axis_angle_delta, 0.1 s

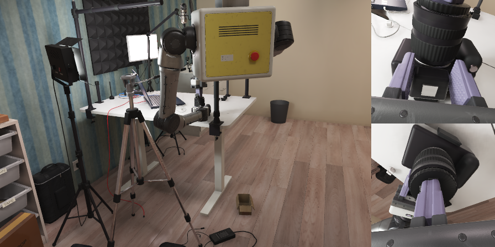R 566 27 879, -10 2 -99, 45 -89 -6, 0. L 514 35 800, 98 -16 -10, -16 -99 0, 48. Base. Camera -1136 372 1288, 94 -14 -33, -16 -99 -4

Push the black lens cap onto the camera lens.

right position: -0.8 -0.3 -2.4; rotation: -0.49 0.83 -0.27 0.3
left position: 0.1 0.0 0.0; gripper: 3.8
base: 0.0 0.0 0.0
